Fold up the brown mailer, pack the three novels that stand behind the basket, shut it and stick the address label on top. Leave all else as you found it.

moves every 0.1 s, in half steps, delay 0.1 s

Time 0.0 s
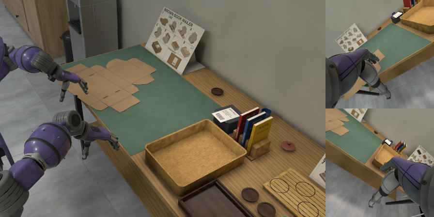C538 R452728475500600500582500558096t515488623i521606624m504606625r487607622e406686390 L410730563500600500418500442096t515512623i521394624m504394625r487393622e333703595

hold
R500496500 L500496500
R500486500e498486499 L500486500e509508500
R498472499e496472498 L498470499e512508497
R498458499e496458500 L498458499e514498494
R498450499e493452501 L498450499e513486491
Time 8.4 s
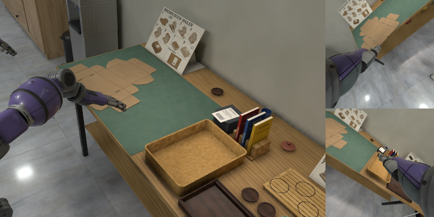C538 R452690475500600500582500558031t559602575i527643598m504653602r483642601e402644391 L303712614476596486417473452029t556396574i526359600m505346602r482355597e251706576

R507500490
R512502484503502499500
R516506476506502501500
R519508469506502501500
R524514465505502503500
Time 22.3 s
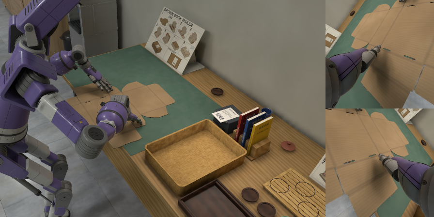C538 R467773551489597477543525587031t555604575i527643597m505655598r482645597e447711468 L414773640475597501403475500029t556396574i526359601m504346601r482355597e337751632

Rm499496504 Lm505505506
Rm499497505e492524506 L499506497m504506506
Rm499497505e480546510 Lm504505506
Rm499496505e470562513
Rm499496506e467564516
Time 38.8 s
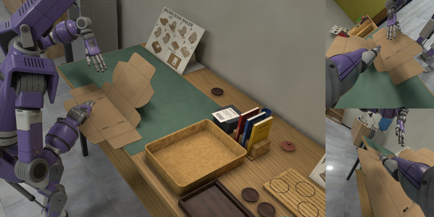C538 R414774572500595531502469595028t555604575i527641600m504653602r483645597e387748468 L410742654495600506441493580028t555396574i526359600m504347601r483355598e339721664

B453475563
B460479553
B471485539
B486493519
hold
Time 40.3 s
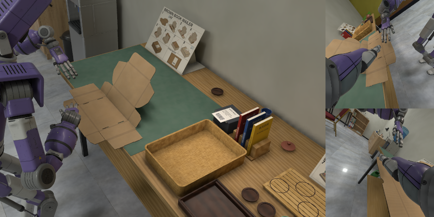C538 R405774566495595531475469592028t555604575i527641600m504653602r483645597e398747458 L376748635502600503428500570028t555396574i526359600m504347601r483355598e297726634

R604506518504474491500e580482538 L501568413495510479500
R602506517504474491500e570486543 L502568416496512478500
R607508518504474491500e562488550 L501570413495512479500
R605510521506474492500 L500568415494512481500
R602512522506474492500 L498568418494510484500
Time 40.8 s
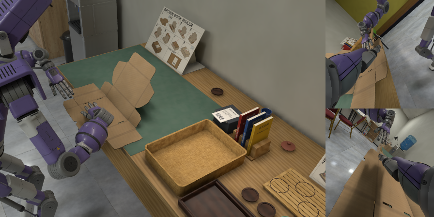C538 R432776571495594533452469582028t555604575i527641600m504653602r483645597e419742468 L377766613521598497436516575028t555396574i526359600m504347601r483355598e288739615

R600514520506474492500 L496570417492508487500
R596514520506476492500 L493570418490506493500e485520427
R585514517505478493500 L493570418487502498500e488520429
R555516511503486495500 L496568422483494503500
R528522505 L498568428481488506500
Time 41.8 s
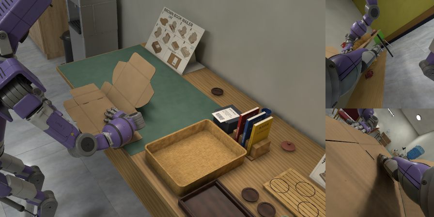C538 R457787576492593537432468566029t555604574i526643597m504653602r483645597e432739492 L381798577528593477426536557029t555396574i526359600m504347601r483355598e284749581

Rt499500501i501501499 L559528485493470485500
L541516494498480489500
L516506499
Rt501498503i502499501m501499501 L502500501501498498500
Rt501498504 L500500500i501497496
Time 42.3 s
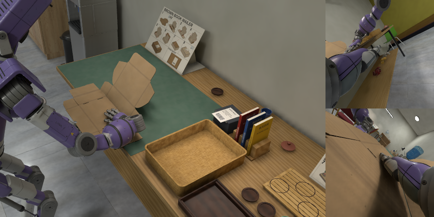C538 R457788576491592538433466566029t554606571i526646594m504654601r483645597e431739493 L391803574538590479421543543029t555396574i526359600m504347601r483355598e290752570

Ri502498501
Rt502497504i502497502
Rt502497504i502497501m501498501 Li500497496
Rt502496505i502497501
Rt502496505i502498500m500499501 L502500501
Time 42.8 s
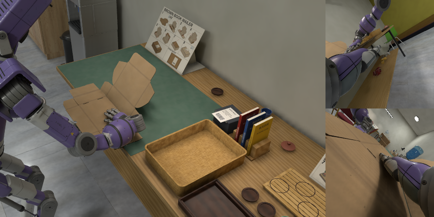C538 R457788576491592538433466566029t555605572i527645595m505653601r483645597e432739493 L391803574539590479421544542029t555396574i527358600m504347601r483355598e290752570

Rt502496506i501497502m500500501
Rt501496506
Ri501497503m500498502
Rt502496506i501498503
Rt502495506
Rt502495506i500498504m500498502e484514506
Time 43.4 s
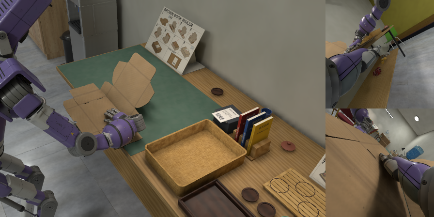C538 R457788576490592538433466566028t555605573i527644594m505653602r483645597e432739493 L391803574539590479421544542029t555396574i526358599m504347601r483355598e290752570

Rt503496505m500499501e473524515
Rt503495507i501500501m500500501e469526520
R501514498i500498503e473522518
Rt502495507i500497504m500499501
Rt503495506m500500499
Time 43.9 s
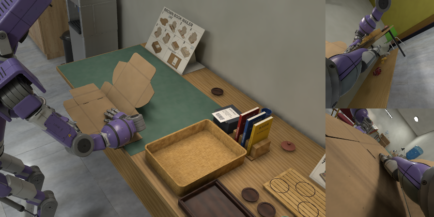C538 R457788576490592538433466566029t555605573i527644596m504653603r483645597e427743498 L391803574539590479421544542029t555396574i526358599m504347601r483355598e290752570

hold
Rt504494506m500501499
hold
Ri500496503 L502496501
Rt503495506 L502480501
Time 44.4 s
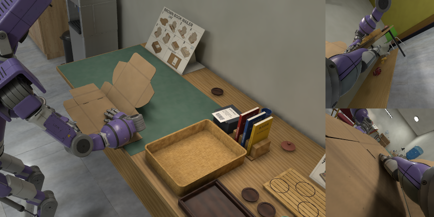C538 R457788576490592538433466566029t555604574i527644596m504653602r483645597e427743498 L391803574539590479421544542029t555396574i526358599m504347601r483355598e290752570

Rt503495506 L501464503
Ri500496504 L497454501
L496452499502500501500
Ri500497504 L498452499501500503500r499499498
Rt503494507 L503452502r499499498
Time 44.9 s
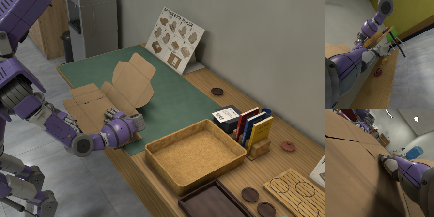C538 R457788576490592538433466566029t555604574i527643596m504653602r483645597e427743498 L390795574538590480420543543029t555396574i526358599m504347601r483356598e287750570

L508450506502500501500
Ri499496505 L513450509
Rt504494506 L517452514503500502500r500497496
Ri499497504 L522456518504500505500
Rt503495506 L527458521503500507500r498494494
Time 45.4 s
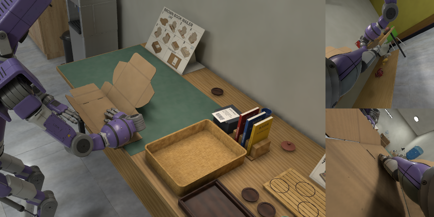C538 R457787576490592538433466566030t555604575i526643597m504653602r483645597e427743498 L392783575535592481419540543029t555396574i526358599m504347601r484359601e289751572

L530464523503500507500r497493492
Rt503496506i501498503 L535472527504500508500e551520525
Rt502496505i502498502 L538482529506498509500r495494492
Rt500497505i503498502 L540496530506498509500r494493491
Rt501496505 L540508530503498509500r493493490
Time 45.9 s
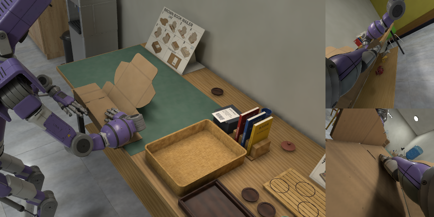C538 R457787576490592538433466566029t553604575i525643598m504653602r483645597e427743498 L399775581528595485417532545029t555396574i526358599m504347601r487359602e300756579

Ri504498501 L538518529503498507500r493493490
L533522525501498506500r492494491
Rt501497504 L520516516
Rt500497504i505499500 L509508508501498503500r491496493
Ri505499500 Lr491497494
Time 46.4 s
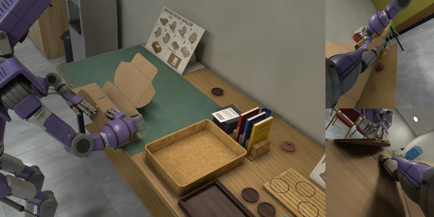C538 R457787576490592538433465566029t552604575i525643598m504653602r483645597e427743498 L406778587524596487416527546029t555396574i526358599m504347601r485353595e309758585

Rt499498504i506499500 L503504502r490498494
Rt500498504i506499499 Lr491499495
Ri506499499 Lr491499496
Rt498498503i506500497 Lr492499495
Ri506501497 Lr492499495
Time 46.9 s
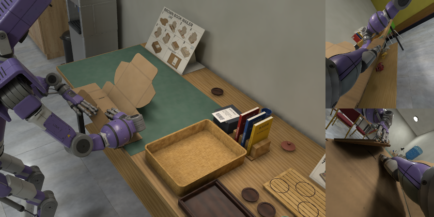C538 R457788576490592538433465566029t552604575i525643598m504653602r483645597e427743498 L407778587524596488416527547029t555396574i526358599m504347601r482352593e309758585

Ri505501496 Lr493498494
Rt501498504i503500497 Lr495498494
Rt504497504i501496502 Lr496497493
Rt502498504i501499501 Lr497497492
Rt502497504i499499503
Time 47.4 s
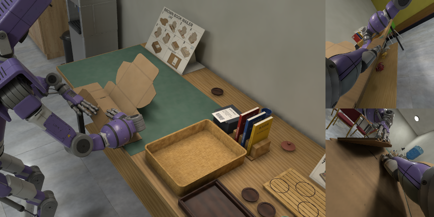C538 R457788576491592538433466566028t548606574i532644593m504654601r483645597e427743498 L407778587524596488416526547029t555396574i526358599m504347601r479351592e309758585

Lr498499495
Ri498499503 Lr499500498
Ri497498503 Lr500501501
Ri497498504 Lr500502503
Ri496498504m500499501 Lr500503504
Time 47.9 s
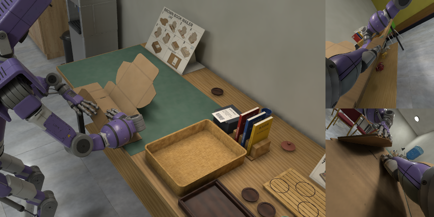C538 R457788576491592538433466566028t548606574i530645594m504654601r483645597e427743498 L407778587524596488415526546029t555396574i526358599m504347601r479348585e310758585

Ri496497504 Lr500503505
Ri496497504 Lr500504506
Ri497498503 Lr500504507
Ri498496504m501500501 Li500498498r500505508
L497502501499500502500i500497497r499505508
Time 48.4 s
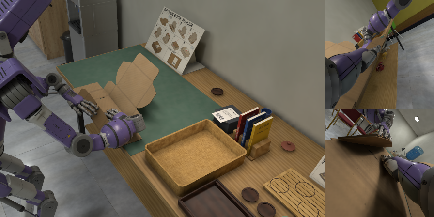C538 R457788576490592538432466565028t548606574i526645595m504653602r483645597e427743498 L407778587524596488415527546029t555396574i526358599m504347601r481349588e309758585

Ri499496504 L486490500497506498500r499505508
Rm500499501 L471482497495510494500i500498497r499505508
Rt502497504m500498502 L460494487493508493500e457492488
Ri500496505 L455512477493502493500r499504506
Rm500499500 L454524468494500491500i501498498r499505506
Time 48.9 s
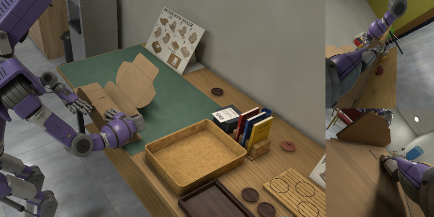C538 R457788576490592538432466565028t548606574i526644595m504653602r483645597e427743498 L401776585528594483419533549030t555396574i526357598m504347601r482354596e304756585

Ri500495505m500501499 L455526474496500492500r500503504
Ri500495505m500500499 L460518494497498498500r501500500
L464504524499494504500r501498497
Ri501495506 L454496556504490512500r501500499e469484513
L442492577506486516500r501500500e464480521
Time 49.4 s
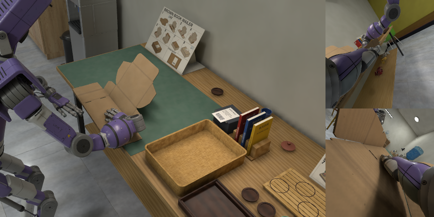C538 R457788576490592538432466565028t548606575i526644596m504653602r483645597e427743498 L390780584531593482419536546031t555396574i527355595m504347601r482358601e290752579

L435492587505484518500r500497496e459476528
L433494590506484516500e460474530
L434498588507484515500e463472526
Rt502498503 L433502590509482516500e465472522
Ri501494506 L434504593507482515500e468472522
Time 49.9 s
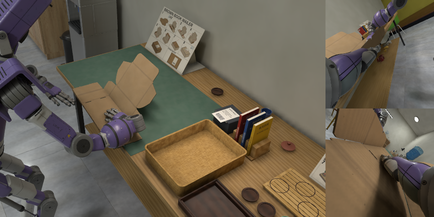C538 R457788576490592538432466565028t548606575i526644596m504653601r483645597e427743498 L373778607520598491409522535031t555396574i527355595m504347601r483359602e281746586

L440504583506484512500e475478519
Ri501494507 L465502551e486486510
L489502516502498504500
Rt503497503 L499502502
hold
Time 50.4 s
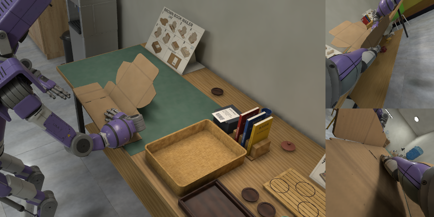C538 R457788576490592538433466565028t548606575i527644596m504653601r483645597e427743498 L362779621514599496405515528031t555396574i527355595m504347601r483359602e275741589

Ri500493507 L505500503
L521494512502500501500
Rt502498503 L537488523
Rt502498502 L544484531502504504500
L545480533501510506500
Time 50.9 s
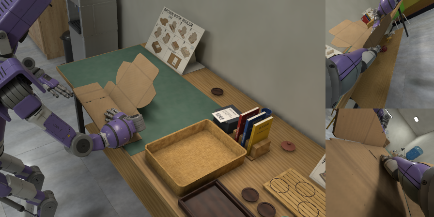C538 R457788576490592538433466565028t548606575i527644596m504653601r483645597e427743498 L367777624513599497405513528031t555396574i527355595m504347601r483358602e278742593

Rt502498502 L546480532501516506500r499496495
L547482530501522506500
Ri501493507 L550484527504526505500m499501502e560498571
Rt503498502 L551484525504530505500r500501500
Rt502499502 L555482519504532508500m499500501
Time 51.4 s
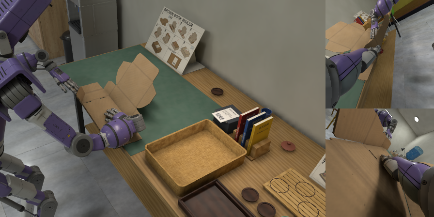C538 R457788576490592538433466565028t548605574i527644596m504653601r483645597e427743498 L379773631507600497411507545030t555396574i527355595m505348604r482357600e291742612

Rt503498502 L555480511505530511500m499498498
Rt502499502 L554482503506532509500m499497497r500495494
Rt502498502 L552484499507532507500
Ri500492508 L547488496507534507500
L545490492507536507500m500497497
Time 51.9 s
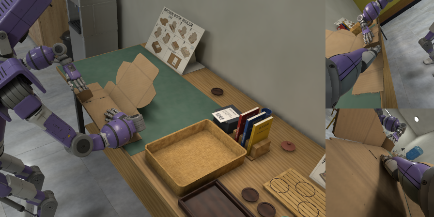C538 R457788576491592538433466565027t548606574i527644596m504653601r483645597e427743498 L392768633498600502428498569030t555396574i527355595m504347603r483359602e310739627

Rt503498502 L540490488508534506500m500499498
Rt502499502i501492509 L535490485508534506500m501499499
L525490478508534506500i500500499m501499498
Rt502498502 L515492471507532505500m500498498
L506494480504520501500m500498498e514492507
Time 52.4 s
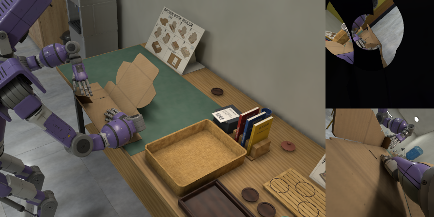C538 R457788576490592538433466565027t548606574i527644596m504653601r483645597e427743498 L400766630494599510453489588030t555396574i527357597m505346602r483358602e326736632

Li500501500
Rt501499502 L500500500i500501501
Li501500500
Ri500491509
Li501500500
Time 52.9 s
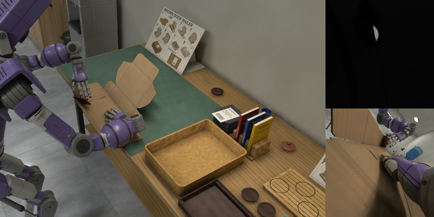C538 R457788576490592538433466565027t548606574i527644596m504653601r483645597e426743498 L400765628495599511458488590030t555396574i526357597m504346601r483358602e328735633

Rt502498502
Rt503497502 Li501500501
Rt505497502
Li501501501
Li501500500 B501500500
R496514495t504498502i500491509 L495502497 B503500500
R490514490 L490502493 B506500500
